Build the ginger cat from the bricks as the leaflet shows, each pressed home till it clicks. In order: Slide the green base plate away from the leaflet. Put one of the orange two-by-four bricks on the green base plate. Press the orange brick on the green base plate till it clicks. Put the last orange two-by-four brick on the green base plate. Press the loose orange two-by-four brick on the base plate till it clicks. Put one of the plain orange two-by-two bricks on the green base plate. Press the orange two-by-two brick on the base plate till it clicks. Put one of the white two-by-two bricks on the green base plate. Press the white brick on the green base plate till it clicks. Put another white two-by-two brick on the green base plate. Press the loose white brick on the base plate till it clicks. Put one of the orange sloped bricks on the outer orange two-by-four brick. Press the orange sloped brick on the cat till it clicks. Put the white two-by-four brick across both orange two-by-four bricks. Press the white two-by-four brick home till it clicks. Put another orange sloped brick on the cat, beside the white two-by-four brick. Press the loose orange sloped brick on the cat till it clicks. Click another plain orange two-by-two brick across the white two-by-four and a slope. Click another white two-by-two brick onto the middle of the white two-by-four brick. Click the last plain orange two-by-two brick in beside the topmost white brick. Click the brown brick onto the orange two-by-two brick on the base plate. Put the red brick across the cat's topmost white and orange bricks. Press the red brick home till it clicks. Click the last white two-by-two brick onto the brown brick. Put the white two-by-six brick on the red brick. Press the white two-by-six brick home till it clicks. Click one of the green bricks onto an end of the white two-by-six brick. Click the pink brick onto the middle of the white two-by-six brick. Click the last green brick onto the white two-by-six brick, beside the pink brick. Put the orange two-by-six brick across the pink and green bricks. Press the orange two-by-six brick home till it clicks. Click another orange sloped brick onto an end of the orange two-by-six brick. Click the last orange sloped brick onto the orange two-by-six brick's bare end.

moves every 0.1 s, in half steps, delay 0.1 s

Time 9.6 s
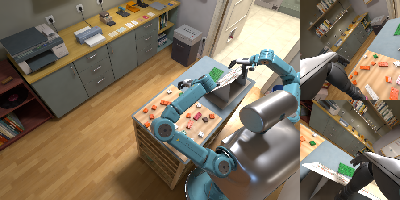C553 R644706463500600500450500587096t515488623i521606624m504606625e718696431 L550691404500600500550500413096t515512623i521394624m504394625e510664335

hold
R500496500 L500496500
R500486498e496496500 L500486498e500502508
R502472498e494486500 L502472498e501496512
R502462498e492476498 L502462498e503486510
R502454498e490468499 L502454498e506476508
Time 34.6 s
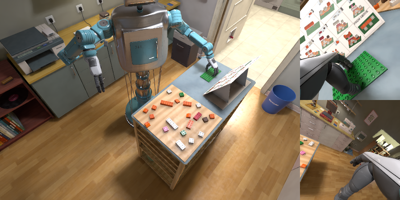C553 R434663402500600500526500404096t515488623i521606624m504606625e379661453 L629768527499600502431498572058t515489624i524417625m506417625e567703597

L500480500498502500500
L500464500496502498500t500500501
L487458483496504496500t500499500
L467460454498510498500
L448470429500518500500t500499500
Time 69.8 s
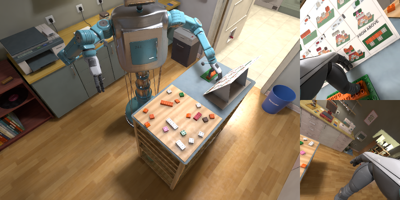C553 R434663402500600500526500404096t515488623i521606624m504606625e379661453 L631763507498600501420498560052t514487624i523420625m506420625e590693588

L482460493498502496500t501499500
L447462481500510498500t499503499e497492510
L422472468500516498500t498504499e498498502
L410484459500520500500e500508494
L407492451500522500500e505516482
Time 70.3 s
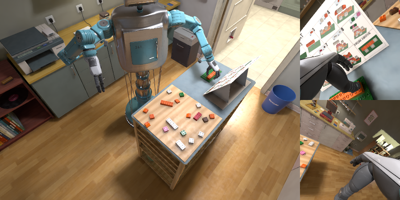C553 R434663402500600500526500404096t515488623i521606624m504606625e379661453 L621755504500600500424500565051t516485624i523420625m506420625e589692590

L411496443500524502500e514518467
L418496434500526502500e522522453
L426496426500526500500e523526441
L436494417500526500500
L445496411500526502500
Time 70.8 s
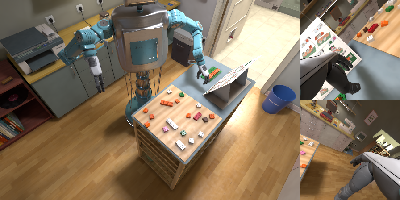C553 R434663402500600500526500404096t515488623i521606624m504606625e379661453 L599754488501600500440500580052t515487624i523420625m506420625e592698580

L459498404500526502500
L471496397498526502500
L480496395498526500500
L490498394498526500500
L500500394498524500500
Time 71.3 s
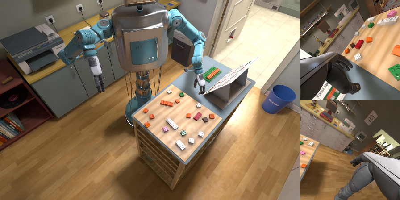C553 R434663402500600500526500404096t515488623i521606624m504606625e379661453 L588753462500600501461500592052t515487624i523420625m506420625e595706556

L509502397498522502500
L510510417498518502500
L507522450498514500500
L503524478
L502514494
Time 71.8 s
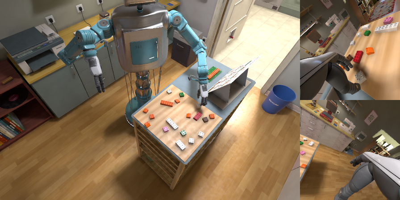C553 R434663402500600500526500404096t515488623i521606624m504606625e379661453 L589756439500600500478500598052t515487624i523420625m506420625e593709535

hold
L500502500500500500500
L500500500
L500502500t500497500i500503500m500503500
L500516502t500495500i500505500m500505500
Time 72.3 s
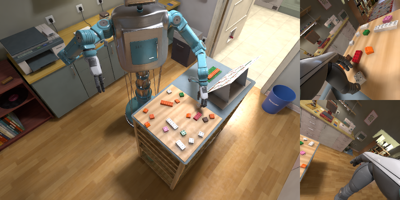C553 R434663402500600500526500404096t515488623i521606624m504606625e379661453 L589757439500600500479500598052t515487624i523420625m506420625e592709535

L500534502t500495500
L500540500t500496500i500505500m500505500
L500536500t500496500i500505500m500505500
L500526500i500505500m500505500
L500516500t500497500i500505500m500505500
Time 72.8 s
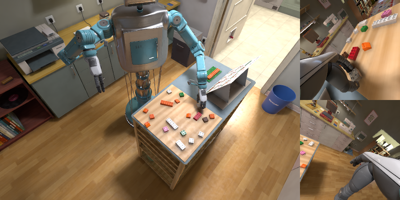C553 R434663402500600500526500404096t515488623i521606624m504606625e379661453 L590765439500600500479500598038t516480624i523428625m506428625e590711535

Lt500497500i500505500m500505500
Lt499496500i500505500m500505500
Li500505500m500505500
Lt500501500i500503500m501500500
L500500500t501496499m500501499
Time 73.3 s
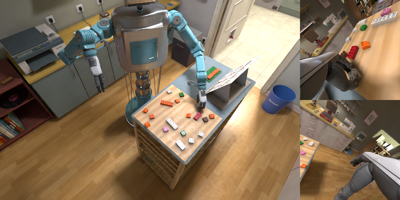C553 R434663402500600500526500404096t515488623i521606624m504606625e379661453 L590767439500600500479500598029t515478624i524434626m506434626e590712535

L500496500t501491499i500502499m500502499
L500480500m499503499
L500460504500498500500t501491499i500504499m500504499
L497448524500488500500i499505499m500505499
L494448546500476500500
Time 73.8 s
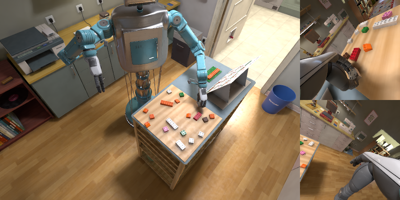C553 R434663402500600500526500404096t515488623i521606624m504606625e379661453 L590761439500600500478500597028t515476624i524434626m507434625e591711535

L496466566500468500500i499505499
L496486576500464500500
L498498578500462500500
L500500576502460500500
L502502574502462500500
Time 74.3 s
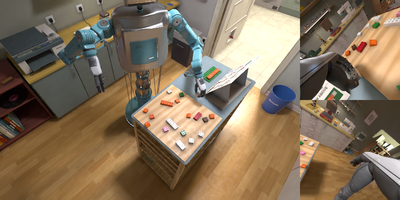C553 R434663402500600500526500404096t515488623i521606624m504606625e379661453 L589755458500600499449501586028t516477625i523434626m507434625e591711550

L504502572500462500500
L508500572500462500500
L510500570502462500500e484500545
L512500567502462500500
L514502567502462500500
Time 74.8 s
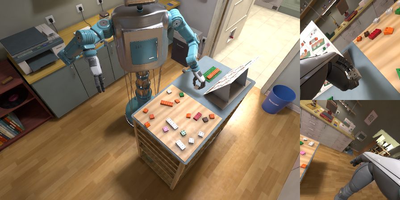C553 R434663402500600500526500404096t515488623i521606624m504606625e379661453 L590755477500600500422500563028t516477625i524434626m507434625e586713564

L517502565502462500500
L519500565500462500500
L521500563500462500500
L525500563502462500500
L527500561502462500500e482496529
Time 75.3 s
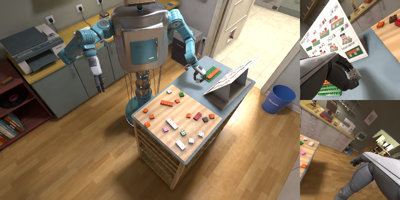C553 R434663402500600500526500404096t515488623i521606624m504606625e379661453 L595755494499600499405500532028t516477625i524434626m507434625e579713575

L529500559502462498500e481496527
L533500558500462498500e479498525
L535500558500462500500e479500521
L537500558500462500500e481500517
L541500556502462500500e483500513
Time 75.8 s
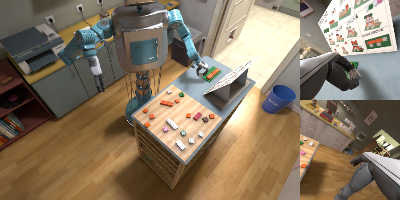C553 R434663402500600500526500404096t515488623i521606624m504606625e379661453 L604755510500600499400500497028t516477625i524434626m507434625e574712583

L543500556502462500500e484502509
L547500554500462500500e488502505
L549502553500462500500e492502502
L553500551502462498500
L557500551502462498500
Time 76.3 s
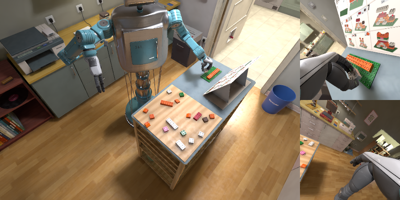C553 R434663402500600500526500404096t515488623i521606624m504606625e379661453 L617755525499600500407499463028t516477625i524434626m507434625e570712585

L559500551500462500500
L563500551500462500500
L565504549502464498500e519500485
L558524537502476498500
L545542522500488500500
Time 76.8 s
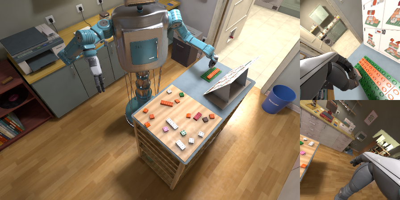C553 R434663402500600500526500404096t515488623i521606624m504606625e379661453 L633756538500600500425500434028t516477625i524434626m507434625e572713582

L526546509
L512540499
L502524496
hold
hold
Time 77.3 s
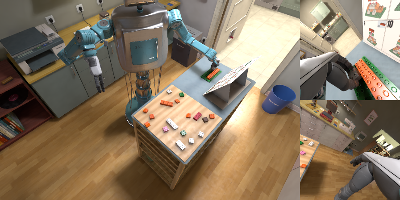C553 R434663402500600500526500404096t515488623i521606624m504606625e379661453 L638765539499600500427500432028t516477625i524434626m507434625e573715579

L500500500
hold
L502500500
L504502498
L506502496
hold
L500502498
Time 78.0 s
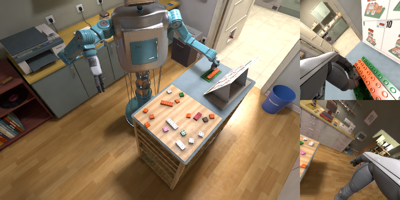C553 R434663402500600500526500404096t515488623i521606624m504606625e379661453 L638766539500600500427500432028t516477625i524434626m507434625e573715578

L500504500
L500506500
L500506502
L500506502
L500506500
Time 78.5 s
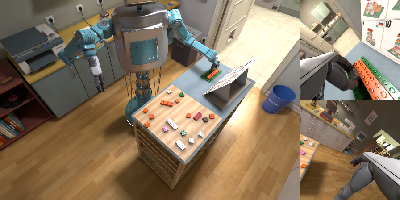C553 R434663402500600500526500404096t515488623i521606624m504606625e379661453 L639766539500600500427500432028t515477625i523434626m507434625e573715578

L500506500
L500506500500502500500
hold
hold
L500502500t500494499i500503499m500503499
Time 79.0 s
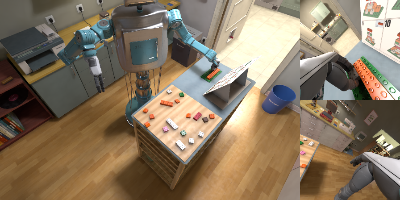C553 R434663402500600500526500404096t515488623i521606624m504606625e379661453 L639767539500600500426500433028t515477625i523434626m507434625e573715578

L498498500t500498500i500501500m500501500
Lt500501500i500499500m500499500
L500498500t500501500i500499500m500499500
L500492500t500502500i500498500m500498500
L500482502t500502500i500497500m500497500
L502468504t500505500i500493500m500493500e510488507
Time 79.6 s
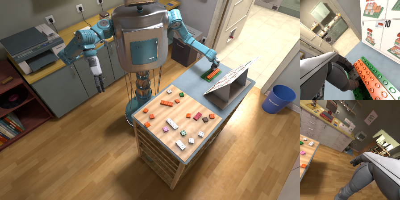C553 R434663402500600500526500404096t515488623i521606624m504606625e379661453 L638766539500600500426500433032t515479625i524433626m507433626e573715578

L508460506t500509500i500488500m500488500e515486509
L525472515t500507500e518486507
L541490524t500503500
L535504522
L519510513
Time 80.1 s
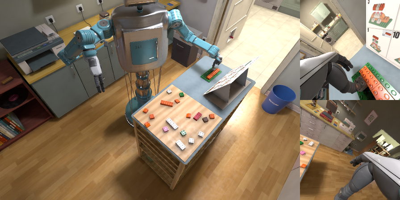C553 R434663402500600500526500404096t515488623i521606624m504606625e379661453 L643759542500600500426500433052t515487625i524420626m507420626e576712580

L504514506
L500518502
L500522500
L502522500
L500524502
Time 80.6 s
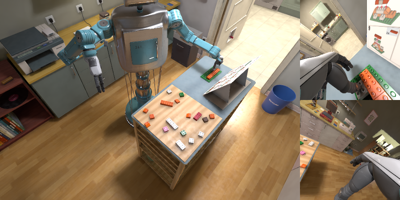C553 R434663402500600500526500404096t515488623i521606624m504606625e379661453 L646763544500600500426500433052t515486625i524420626m507420626e576712580

L500526502t501500500
L498526502
L498526502
hold
Lt503498500
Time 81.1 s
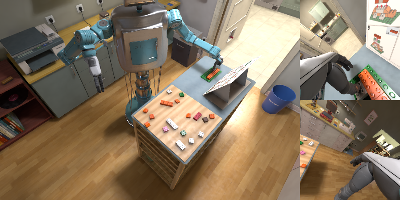C553 R434663402500600500526500404096t515488623i521606624m504606625e379661453 L646764543499600498426498433054t513488624i524420626m507420626e576712580

hold
L496518502t504497501
L496504500t504497501
L496488500
L498468498
L493456486502506498500e510486507
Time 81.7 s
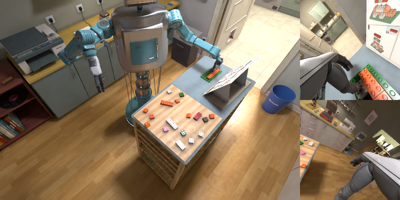C553 R434663402500600500526500404096t515488623i521606624m504606625e379661453 L646763544499600499426498433051t516486624i524420626m507420626e576712580

L480460467502518498500t499501500
L469476454502528500500t498501500
L467488448500534500500
L467496446500538500500t499501500
L465498448500538500500
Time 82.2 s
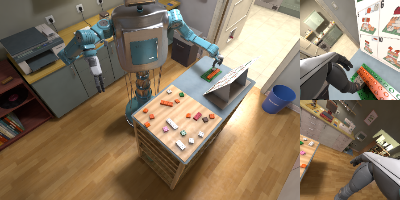C553 R434663402500600500526500404096t515488623i521606624m504606625e379661453 L640755535500600500415500447052t516486625i524420626m507420626e577710582

L465498450500538500500e505490512
L467498452500538500500
L468500456500540502500
L466500456498538502500
L464498458498538500500
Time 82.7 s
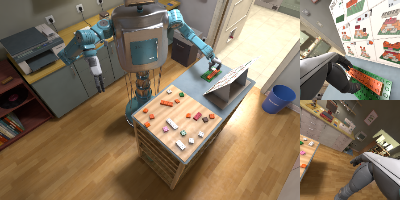C553 R434663402500600500526500404096t515488623i521606624m504606625e379661453 L631754522500600501402500480052t515486624i524420626m507420626e578708584

L464498460500538500500
L464498460500538500500e512484507
L464500460500538502500
L464500462500538502500
L464498464498538500500
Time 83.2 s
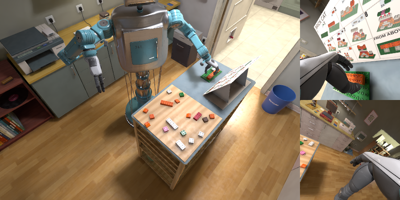C553 R434663402500600500526500404096t515488623i521606624m504606625e379661453 L622754511500600501401500516052t515486624i524420626m507420626e580705586

L462498466498538500500
L460498466500538500500
L460500466500538500500e522480501
L462500468500538502500
L460500470500538502500
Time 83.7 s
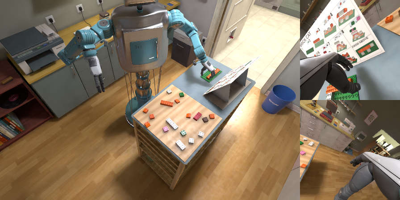C553 R434663402500600500526500404096t515488623i521606624m504606625e379661453 L611753501501600500413501549052t515486624i524420626m507420626e584701587

L460498470498540500500
L458498470498540500500
L458500472500538500500
L457500474500538502500
L457498474500538502500
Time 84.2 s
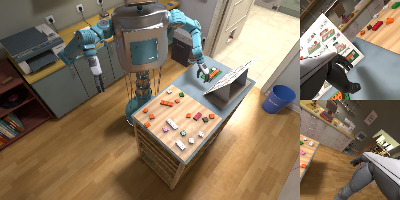C553 R434663402500600500526500404096t515488623i521606624m504606625e379661453 L600753494501600500436500577052t515486624i524420626m507420626e589696585

L457498476500538500500
L457500476500538500500
L457500476500538502500
L455500478500538502500e533476472
L453500480500538500500e532476470
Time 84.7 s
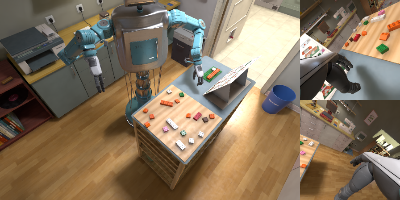C553 R434663402500600500526500404096t515488623i521606624m504606625e379661453 L589753487500600500466500594052t515486624i524420626m507420626e597692580

L453500480500538500500
L453498480500538502500
L453498480500538502500
L451500483498538502500
L451500485498538500500
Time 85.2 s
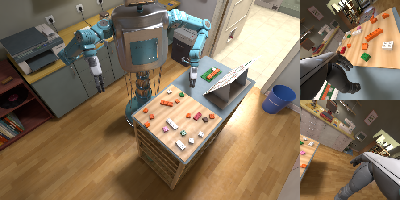C553 R434663402500600500526500404096t515488623i521606624m504606625e379661453 L576753482500600500501499600052t515486624i524420626m507420626e604687571

L449500485500538500500
L447500485500538502500
L447500487500538502500
L447500489500538500500
L445498489500538500500
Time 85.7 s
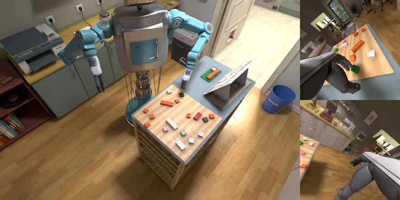C553 R434663402500600500526500404096t515488623i521606624m504606625e379661453 L562753478500600500535500593052t515486624i524420626m507420626e606690562

L443498489500538502500
L443500491500538502500
L442500493500538500500
L440502493500538500500
L437504491500540500500
